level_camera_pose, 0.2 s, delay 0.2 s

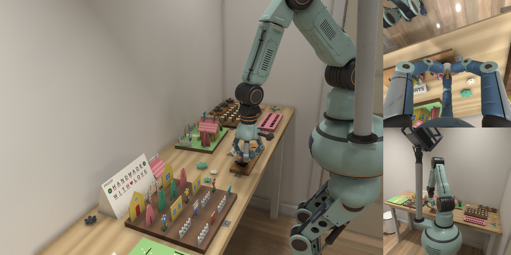R 180 551 969, -1 100 -1, -96 -1 -27, 16, tips 0 -16 133, 14 8 133, -14 8 132. Base. Camera 616, -2 39 92, 100 5 0
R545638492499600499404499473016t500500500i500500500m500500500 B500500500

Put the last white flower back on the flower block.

R549634515499600500412500452001t500503499i497497498m502499498
